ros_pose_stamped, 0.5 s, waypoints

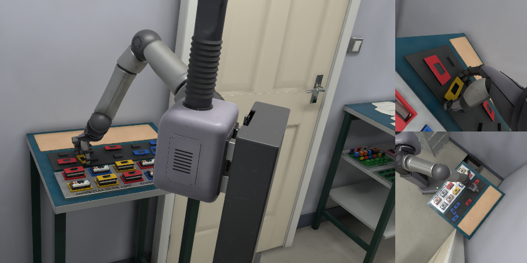R 505 -309 868, 0 0 -100, 80 -60 0, 65, tips 13 0 105, 20 78 105, 6 78 105, -9 33 55. Base. Camera -163 882 1626, 21 -89 -41, -95 -28 13
pose: {position: {x: 0.5047, y: -0.3092, z: 0.8675}, orientation: {x: -0.895, y: -0.446, z: 0.000, w: 0.002}}
gripper: {position: 0.0652}
thumb: {thumb_x: 0.0130, thumb_y: 0.0004, thumb_z: 0.1046}
index: {index_x: 0.0202, index_y: 0.0782, index_z: 0.1053}
middle: {middle_x: 0.0056, middle_y: 0.0782, middle_z: 0.1052}
ring: {ring_x: -0.0088, ring_y: 0.0334, ring_z: 0.0552}
base: {forward: 0.0000, left: 0.0000, turn_left: 0.000}

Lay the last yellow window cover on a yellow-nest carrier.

pose: {position: {x: 0.5044, y: -0.3091, z: 0.8639}, orientation: {x: -0.895, y: -0.446, z: 0.000, w: 0.002}}
gripper: {position: 0.0579}
thumb: {thumb_x: 0.0130, thumb_y: 0.0043, thumb_z: 0.1046}
index: {index_x: 0.0202, index_y: 0.0737, index_z: 0.1053}
middle: {middle_x: 0.0054, middle_y: 0.0734, middle_z: 0.1057}
ring: {ring_x: -0.0088, ring_y: 0.0333, ring_z: 0.0552}
base: {forward: 0.0000, left: -0.0001, turn_left: 0.000}
